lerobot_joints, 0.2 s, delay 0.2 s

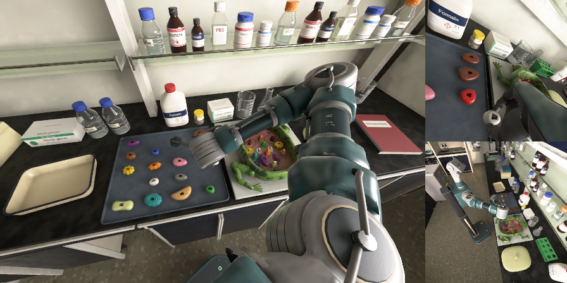R joints 98 67 -122 138 45 -97 134, 383 -269 87, -1 0 -100, 54 -84 0, 12, tips 15 28 124, 16 65 126, 7 44 65, -10 42 58, -22 41 52. Torso joints 683. Base. Head -38 49. Camera 114 -52 601, 51 -40 -76, -61 -79 0
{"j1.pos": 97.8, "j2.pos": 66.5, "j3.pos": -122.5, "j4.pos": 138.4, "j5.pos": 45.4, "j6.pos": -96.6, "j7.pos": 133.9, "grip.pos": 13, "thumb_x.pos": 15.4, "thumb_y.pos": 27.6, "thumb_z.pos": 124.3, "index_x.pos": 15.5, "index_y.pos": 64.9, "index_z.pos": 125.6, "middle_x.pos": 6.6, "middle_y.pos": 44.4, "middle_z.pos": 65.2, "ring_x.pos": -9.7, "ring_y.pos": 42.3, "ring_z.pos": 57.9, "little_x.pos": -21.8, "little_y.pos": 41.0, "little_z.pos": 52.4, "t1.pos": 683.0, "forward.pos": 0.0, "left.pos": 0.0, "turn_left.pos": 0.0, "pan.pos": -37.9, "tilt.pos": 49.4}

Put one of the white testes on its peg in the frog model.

{"j1.pos": 101.6, "j2.pos": 89.7, "j3.pos": -121.6, "j4.pos": 139.0, "j5.pos": 39.4, "j6.pos": -89.9, "j7.pos": 111.5, "grip.pos": 0, "thumb_x.pos": 15.5, "thumb_y.pos": 32.6, "thumb_z.pos": 123.3, "index_x.pos": 16.2, "index_y.pos": 59.0, "index_z.pos": 124.3, "middle_x.pos": 6.6, "middle_y.pos": 44.5, "middle_z.pos": 65.2, "ring_x.pos": -9.7, "ring_y.pos": 42.5, "ring_z.pos": 57.9, "little_x.pos": -21.3, "little_y.pos": 40.2, "little_z.pos": 52.9, "t1.pos": 683.0, "forward.pos": 0.0, "left.pos": -0.1, "turn_left.pos": 0.0, "pan.pos": -37.8, "tilt.pos": 49.4}
